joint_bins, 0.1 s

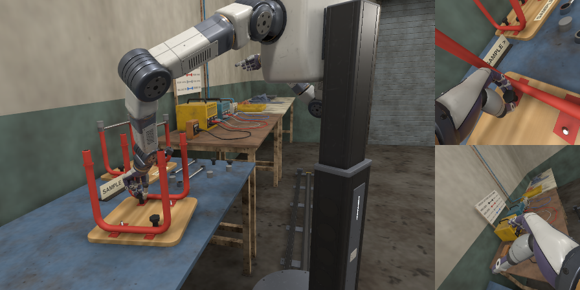R joints 14 23 -10 135 -10 -69 106, 570 -232 1260, 85 46 -25, 49 -86 11, 96, tips 15 -12 123, 21 106 124, 4 106 125, -13 107 122, -28 104 102. L joints 20 67 -70 85 2 -22 86, 434 452 778, 0 0 -100, -99 -12 0, 27, tips 15 -26 124, 24 -67 126, 7 -68 126, -10 -40 58, -21 -40 53. Torso joints 851. Base. Camera -479 818 1201, 75 -62 -25, -65 -76 -4

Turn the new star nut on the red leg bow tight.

128 128 128 128 128 128 128 255 128 128 128 128 128 128 128 128 128 128 128 128 128 128 128 125 127 132 130 128 119 134 91 128 130 128 128 125 128 128 126 128 128 128 129 128 128 129 128 128 128 128
